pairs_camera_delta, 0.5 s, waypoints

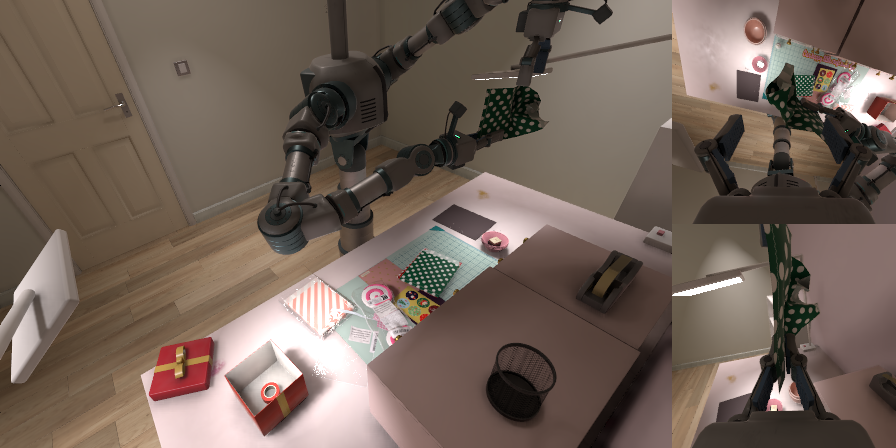R 374 -209 789, 92 -32 23, 38 53 -76, 2. L 422 -315 729, 9 80 60, -63 51 -58, 96. Base. Camera 817, -9 -80 -60

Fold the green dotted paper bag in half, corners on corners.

R: position x=+0 y=+0 z=+0 grip=+3 | L: position x=+0 y=+0 z=+0 rotation rx=-2.8 ry=-26.8 rz=-20.1 | base forward=+0 left=+0 turn_left=+0.0
